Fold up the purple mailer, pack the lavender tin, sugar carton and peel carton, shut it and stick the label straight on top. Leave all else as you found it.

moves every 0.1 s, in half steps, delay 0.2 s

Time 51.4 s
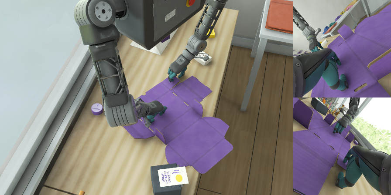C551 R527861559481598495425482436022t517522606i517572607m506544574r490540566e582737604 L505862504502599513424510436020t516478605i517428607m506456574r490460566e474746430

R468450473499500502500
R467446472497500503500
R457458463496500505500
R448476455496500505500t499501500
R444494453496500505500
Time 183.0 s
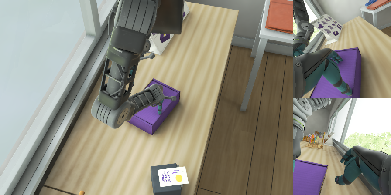C551 R468829524493583445431456443051t515514624i521579626m504579625r487580622e504731617 L508840512507600497500497400084t510501625i521401625m505403624r487401622e464737428

L497512492496500500500t505505499
Lt505506499m499498502
Lm499498502
Lm499497502
L496508494
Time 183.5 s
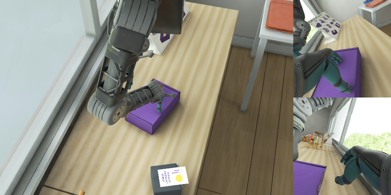C551 R468829523493583445431456443051t515514624i521579626m504579625r487580622e504730618 L508840512507600497499497400088t514505624i521401625m505402624r487401622e463737428

L495494496m499497502
L498480495m499497502
L503466488
L510458472500500496500t500491500i500509500m500506499r500507500
L519454443508500486500t500487500i500513500m500508499r500511500
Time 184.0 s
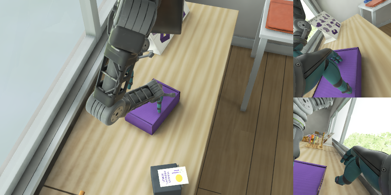C551 R468829524493583445431456443051t515514624i521579626m504579625r487580622e504730618 L508837511507600496500496400091t515506624i521401625m504399627r487401622e461735427

L524456421519498478500t500488500i500512500m500509499r500511500
L533462401524496471500t500488500i500512500m500511500r500511500
L538470396525496469500t500488500i500512500m500512500r500511500
L532480409520498474500t500488500i500512500m500512500r500512500
L525490426516500479500t500490500i500511500m500512500r500512500
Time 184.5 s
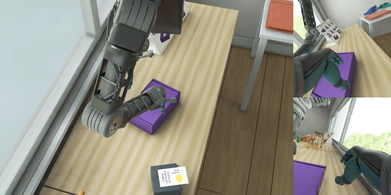C551 R468829523493583445431456443051t515514624i521579626m504579625r487580622e504730618 L514826494523597508502508400059t515489624i521418625m504412626r487416622e468725402

L520494436512500483500t500492500i500505500m500513500r500506500
L521494433510500483500t500498500i500504500m500506500r500506499
L524490427513500482500t500497500m500506500
L526492417513502480500t500497499i500504499m500502499
L527496425501514487500t500498500i500501500m500502500
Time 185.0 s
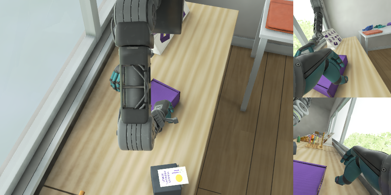C551 R468829523493583445431456443051t515514624i521579626m504579625r487580622e504730618 L521823477540589520505520402032t515477624i521431625m504429626r487430622e493715388

L523500443482530501500m500501500e441486485
L517502462474536510500e411492493
L511504474477528512500i500499500
L510504483484522511500
L508504486487520510500
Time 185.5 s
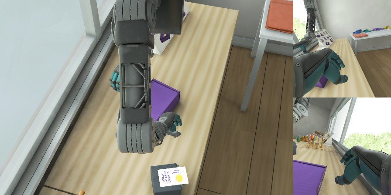C551 R468829524493583445431456443051t515514624i521579626m504579625r487580622e504730618 L528822461545589505487512402028t515475624i521432625m504432625r487431621e483711385

L508504488487520510500
L511506485484522511500e522504499
L513508480480528515500e554504496
L517510472477534518500e555506498
L517514468474540524500
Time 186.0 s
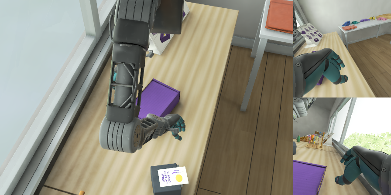C551 R468829523493583445431456443051t515514624i521579626m504579625r487580622e504730618 L530824456536592485468497405028t515475624i521432625m504432625r487431621e483712385

L520516465472546529500
L524516460472550533500
L523516462476550535500
L524516460477550536500
L526518457479550537500
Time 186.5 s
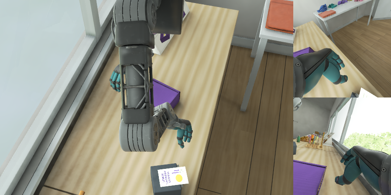C551 R468829524493583445431456443051t515514624i521579626m504579625r487580622e504730618 L534827446503590456440467427028t515475624i521432625m504432625r487431621e494717389

L529518456482550540500
L527518455487550540500
L529516456488550541500
L526518452490550542500
L528518453493550541500
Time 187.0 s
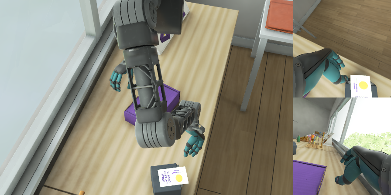C551 R468829524493583445431456443051t515514624i521579626m504579625r487580622e504730618 L538831435455575452433436462028t515475624i521432625m504432625r487431621e505721395

L526520452497550540500
L524520452500550539500
L523518453502548540500
L516514465502536529500
L507506484502518514500
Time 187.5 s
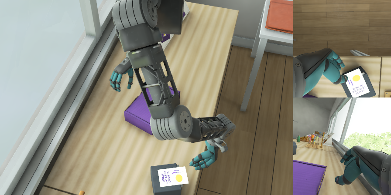C551 R468829523493583445431456443051t515514624i521579626m504579625r487580622e504730618 L543835424416550479451413491028t515475624i521432625m504432625r487431621e518726407

L499502493
hold
hold
L475518493
L448534488
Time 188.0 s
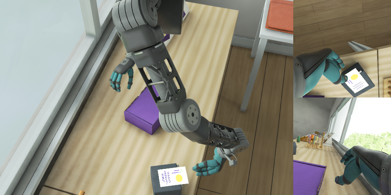C551 R468829523493583445431456443051t515514624i521579626m504579625r487580622e504730618 L544836421409541490459409495028t515475624i521432625m504432625r487431621e520727410

L438534487
L453520492500502500500
L476508496
L490504498
hold
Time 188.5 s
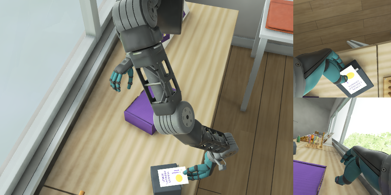C551 R468829523493583445431456443051t515514624i521579626m504579625r487580622e504730618 L533842419409541490459409496028t515475624i521432625m504432625r487431621e515728409

Lt500495500i500505500m500505500r500504500
hold
Lt500495500i500505500m500506500r500504500
Lt500495500i500505500m500506500r500504500
Lt500495500i500505500m500506500r500504500
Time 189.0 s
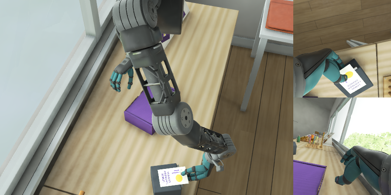C551 R468829523493583445431456443051t515514624i521579626m504579625r487580622e504730618 L533842419409541491459409496018t515470624i521436625m504437626r487435621e515728409

Lt500495500i500505500m500506500r500504500
Lt500495500i500505500m500506500r500504500
Lt500495500i500505500m500506500r500504500
Lt500495500i500505500m500505500r500504500
Lt500495500i500506500r500504500
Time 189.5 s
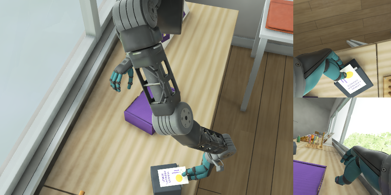C551 R468829523493583445431456443051t515514624i521579626m504579625r487580622e504730618 L533842419409541491459409496004t515463625i521443626m504446626r487441621e515728409

Lt500497499i500501499m500502499r500510500
Lt500493497i500503498m501503498
Lt501488495i499504497m501505497
Lt501487495i499506497
hold
